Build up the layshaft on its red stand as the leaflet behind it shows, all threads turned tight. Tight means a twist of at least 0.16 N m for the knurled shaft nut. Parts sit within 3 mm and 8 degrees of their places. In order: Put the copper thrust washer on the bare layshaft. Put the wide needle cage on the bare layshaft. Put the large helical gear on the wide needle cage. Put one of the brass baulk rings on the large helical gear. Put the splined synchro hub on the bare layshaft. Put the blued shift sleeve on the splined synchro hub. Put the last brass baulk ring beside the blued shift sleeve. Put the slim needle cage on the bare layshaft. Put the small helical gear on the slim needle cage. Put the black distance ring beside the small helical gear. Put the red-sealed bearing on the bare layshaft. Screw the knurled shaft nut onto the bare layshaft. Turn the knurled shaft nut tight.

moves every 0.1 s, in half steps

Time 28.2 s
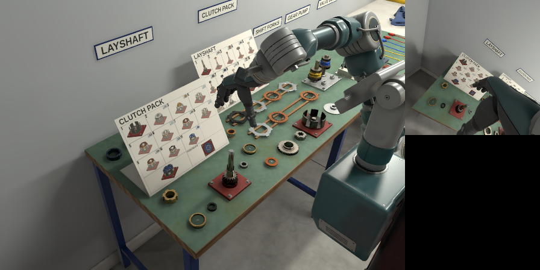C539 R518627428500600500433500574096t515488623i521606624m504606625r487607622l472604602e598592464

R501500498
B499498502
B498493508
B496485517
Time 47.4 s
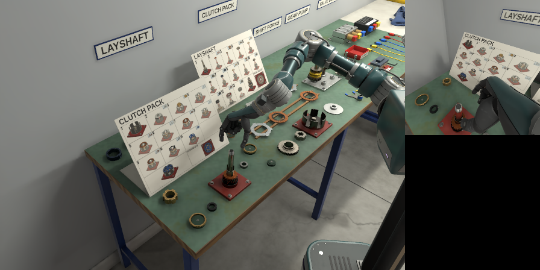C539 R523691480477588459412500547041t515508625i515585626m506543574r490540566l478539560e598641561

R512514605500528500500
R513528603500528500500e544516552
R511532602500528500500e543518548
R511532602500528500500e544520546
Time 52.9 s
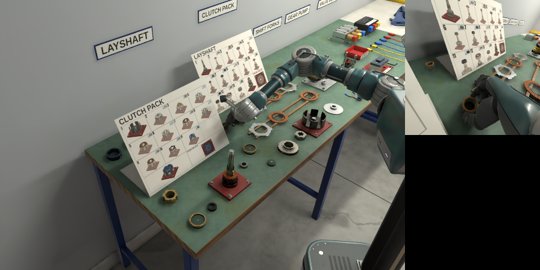C539 R522732555455588513528499596021t515520624i515570626m506543574r490540566l478539559e600662568

Rt501511498i501488497m500500497r500500497l501500497
Rt501515497i502486496
R501496498t501515497m500500497r500500497
R501480498t501515497i502487497m500500497r500500497l501501498
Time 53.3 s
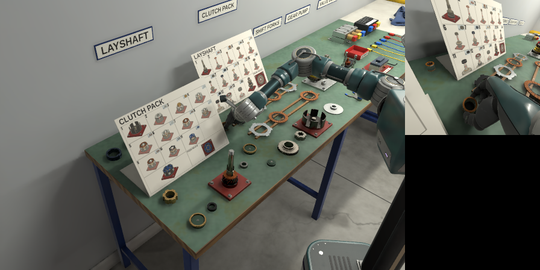C539 R522731555455588514528499596019t515522624i516568625m506543571r490540563l479539556e600662568

R503458497m500500497r500500497l501501498
R504426495m500500497r500500497l500500498
R501400490m500500497r500500497l500500498
R502388480e507446498
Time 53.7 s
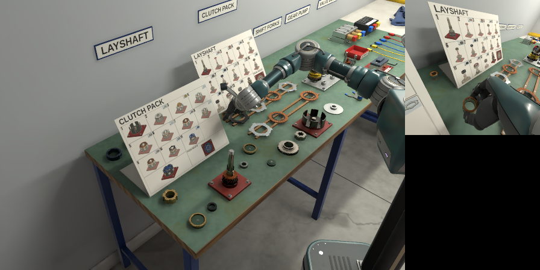C539 R522715554455588513528499596019t515522624i516569625m506544567r490540559l479540554e602656569

R502388469i501486496m500500497r500501497l500501498
R503394453
R502406435e484448465
R502422417m500501498r499501499l500501499e479430447
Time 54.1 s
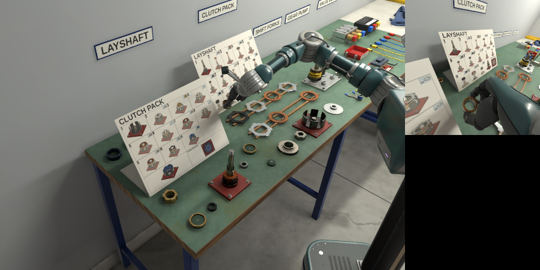C539 R522694543455588514528499596019t515522624i515568625m506544564r490541557l479541552e600644565

R502438404500500500500e475420429
R501458393e472434419
R501478387r500501499e470448410
R502492385e467466407
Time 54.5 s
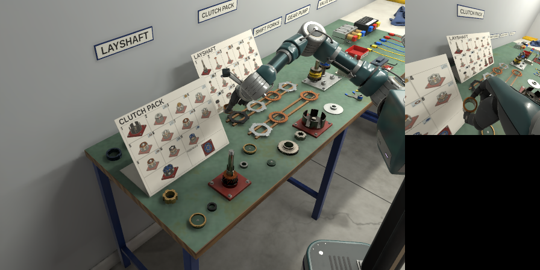C539 R522686521455588514528499596019t515522624i515568625m506545563r490542556l478542551e594630548

R502498383e470472404
R504502384e472484405
R504504384
R504504384
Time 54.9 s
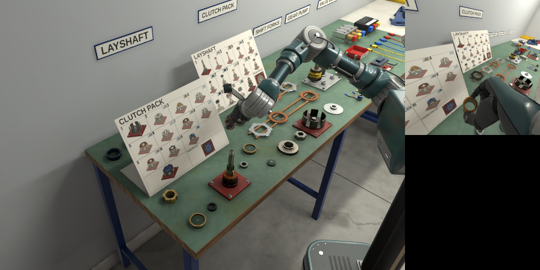C539 R522687496455588514528499596019t515522624i515568625m506545563r490542556l478542551e588626528

R502504385
R502502385e477530408
R502502391e477548417
R502502417e480552439
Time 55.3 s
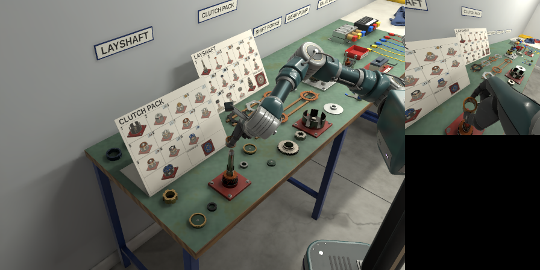C539 R522688473455588514528499596019t515522624i515568625m506545563r490542556l478542551e583632509

R503502446e486542460
R504500474
hold
hold
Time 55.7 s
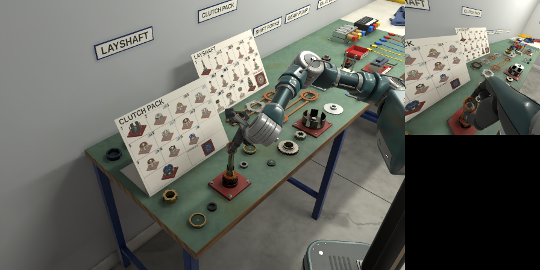C539 R522688468455588513528500596019t515522624i515568625m506545563r490542556l478542551e582637504

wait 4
R502500501
hold
hold
hold
R504506508501500498500
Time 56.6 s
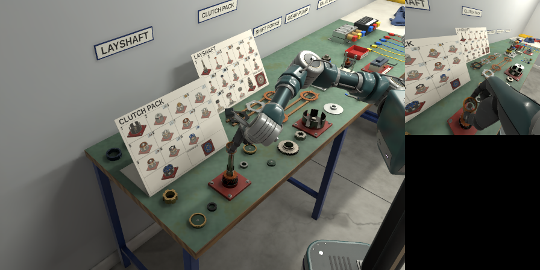C539 R522688468455588513528500596019t515522624i515568625m506545563r490542556l478542551e582637504

R506516515e493520516
R505528512e490532518
R503538505e489534507
R503552499e489542503
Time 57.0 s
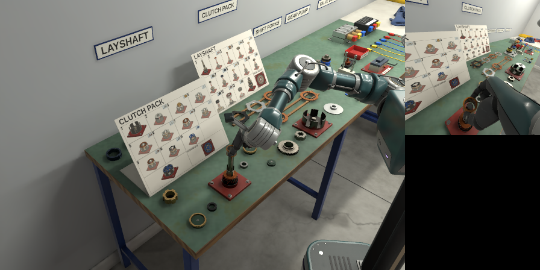C539 R522695470455588514528499596019t515522624i515568625m506545563r490542556l478542551e580642507

R503564497e489550503
R503564499e490546499
R503556499e493546502
R503546499e493548502
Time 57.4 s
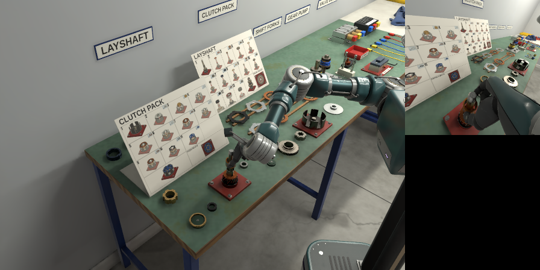C539 R522708470455589513528499596019t515522624i515568625m506545563r490542556l478542551e578652508

R503540499t500515497m500501500r500501500e496540501
R502536501
R503536499
R503530499
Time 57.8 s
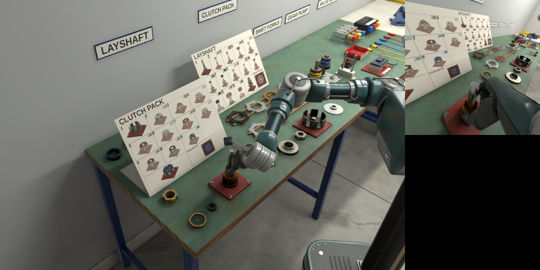C539 R522716470455588513528499596020t514522624i515568625m506545563r490543556l478542551e577659508

R503520499e499522497
R503508499e499522502
Re499512497
hold
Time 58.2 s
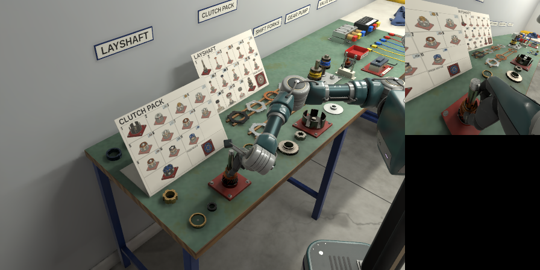C539 R522718470455588513528499596020t515522624i515568625m506545563r490543556l478542551e577662508

R503502499
Rt500511498i502490498
Rt500504499i501497499
Rt500499500i500501500
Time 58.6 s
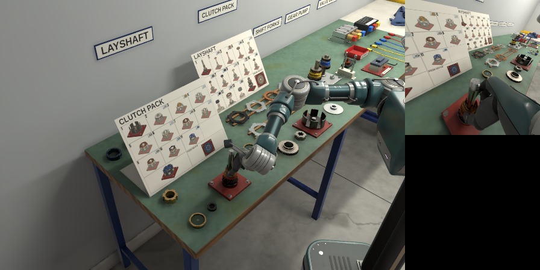C539 R522718470455588513528500596021t515521624i515569625m506545563r490543556l478542551e577662508

Rt500499500
Rt500498500i500502500
Rt500498500i500502500
Rt500494500i500507500m500499502r500499501l500499501
Rt500490500i500512500m500499505r500498504l500499504
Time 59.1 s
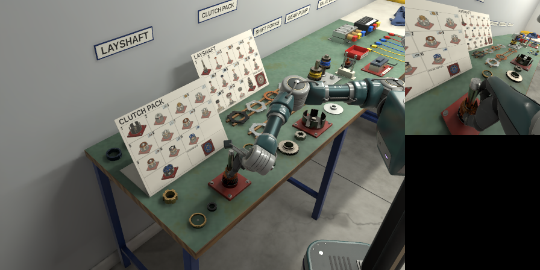C539 R522718470455589513528499596026t515518624i515573625m506545563r490543556l478541551e577662508

Rt500486500i500516500m500500506r500499503l500499503
Rt500483500i500517500m500500506r500499507l501499506
Rt500482500i500518500m500500505r500499505
Rt500483498i500515499m500499505r500499505l501499504
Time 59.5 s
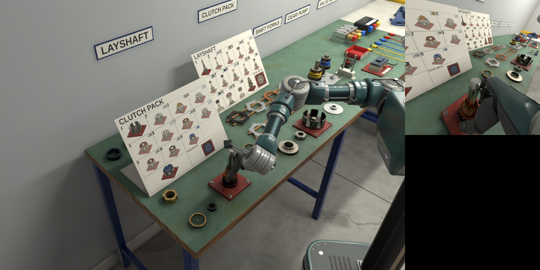C539 R522718470455589513528499596055t514499625i515594625m506544571r490541563l479540557e577662508

Rt501489498i501512498r500500502
Rr500500502
Ri500503499r500500501
Rt500499500
hold
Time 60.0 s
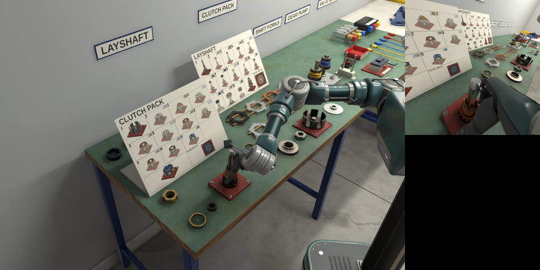C539 R522718470455589513528499596072t515488623i515606623m506544574r490540566l479539559e577662508

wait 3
R502496501
R502482501
R506464502
R529454520500504500500e502458526
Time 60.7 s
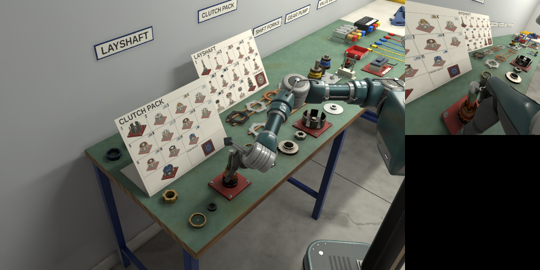C539 R523715470455589513527499596072t515488623i515606623m506544574r490540566l479539559e577660508

R556456541500506500500e507436551
R576476558500510500500e511436563
R586500566500514500500e516438560
R590514567500516500500e521436551
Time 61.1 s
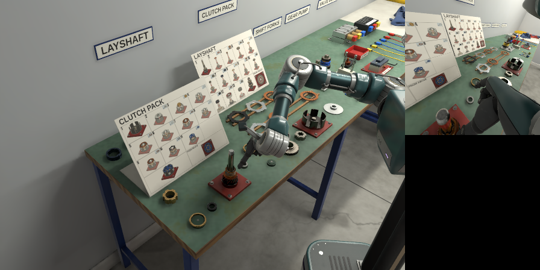C539 R537709481456588516534500594072t515488623i515606623m506544574r490540566l479539559e579646520

R590520565501516498500e524434542
R592522568501516498500e524448542
R592520568501516498500e522468549
R590522567501516498500e522474543
